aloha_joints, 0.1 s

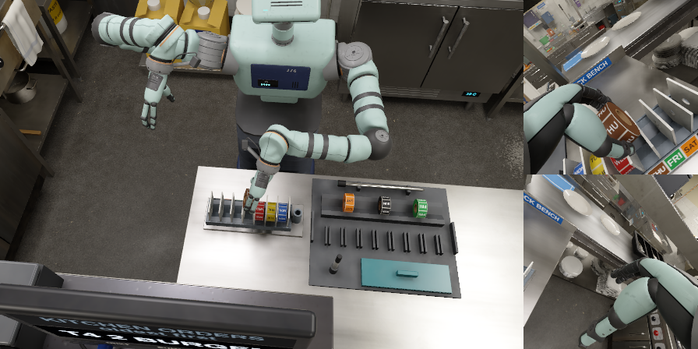R joints 131 95 -75 118 -131 131 -157, 396 -301 362, 0 0 -100, 92 -39 0, 81, tips 13 -10 103, 18 89 104, 3 90 105. L joints 91 33 -62 101 83 -98 117, 517 -63 135, 0 -26 -97, -100 7 -2, 52, tips 13 -6 105, 20 -71 105, 5 -70 105. Torso joints 231. Base. Camera 1071 10 1249, -50 -4 -87, -8 100 0
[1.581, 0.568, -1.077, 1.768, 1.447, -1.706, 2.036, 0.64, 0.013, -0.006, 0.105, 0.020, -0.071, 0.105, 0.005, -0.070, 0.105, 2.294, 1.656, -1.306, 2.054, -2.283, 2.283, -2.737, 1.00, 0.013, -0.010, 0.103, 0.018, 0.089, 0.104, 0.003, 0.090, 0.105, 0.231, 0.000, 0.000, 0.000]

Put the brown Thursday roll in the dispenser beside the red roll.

[1.568, 0.570, -1.078, 1.773, 1.435, -1.697, 2.028, 0.45, 0.013, -0.027, 0.103, 0.020, -0.061, 0.105, 0.005, -0.059, 0.103, 2.294, 1.658, -1.306, 2.055, -2.282, 2.282, -2.738, 1.00, 0.013, -0.010, 0.103, 0.018, 0.089, 0.104, 0.003, 0.090, 0.105, 0.231, 0.000, 0.000, 0.000]
